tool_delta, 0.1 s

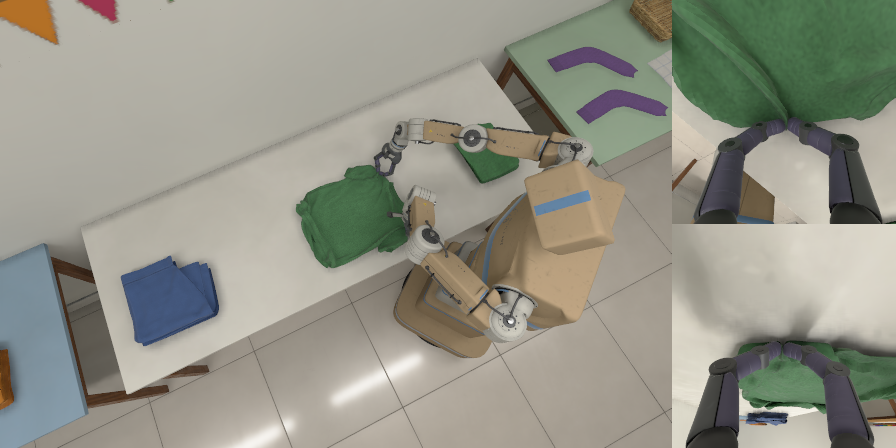R 150 1500 747, -35 89 -28, 63 0 -78, 0, tips 0 -11 141, 0 6 140. L 250 1498 503, 5 100 0, 7 0 100, 0, tips 0 11 141, 0 -5 140. Base. Camera 1512, -2 94 33, 100 2 0

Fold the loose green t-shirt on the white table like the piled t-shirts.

R501500501t500505500i500494499 L500500501500500500500t500495499i500506499 B500500500
